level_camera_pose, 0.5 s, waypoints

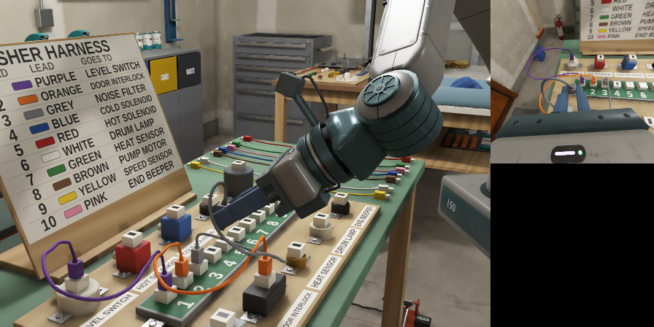R -19 244 571, -79 58 21, 28 4 96, 15. Base. Camera 417, 0 30 95, 100 0 0
R495561393421558521528504596015 B500500500

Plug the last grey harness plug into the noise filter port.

R495572384435569532543499590000 B501500500
